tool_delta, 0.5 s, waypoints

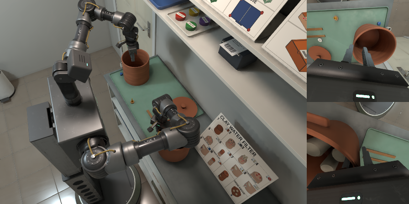R 52 1185 636, 1 100 0, -86 0 52, 25. L -129 1032 1102, -1 100 0, -24 0 97, 28. Base. Camera 1317, 1 81 58, 100 -1 0

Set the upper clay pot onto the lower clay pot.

R510493406504501479500 L455378511509488523500 B500500500
